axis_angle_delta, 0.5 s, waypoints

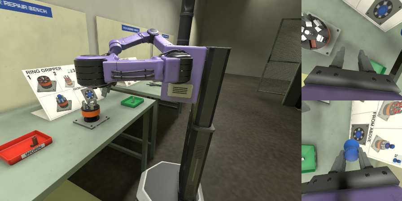R 558 -146 208, 41 9 -91, 91 3 41, 37. L 476 9 138, 36 -18 -92, 0 -98 20, 40. Base. Camera 93 775 432, 12 -92 -38, -99 -15 6

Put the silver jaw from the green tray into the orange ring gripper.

right position: 0.0 0.0 0.1; rotation: 0.60 -0.78 0.18 0.1; gripper: 2.7
left position: -11.7 -16.6 -4.5; rotation: 0.81 -0.27 -0.51 10.3
base: 0.0 0.0 0.0
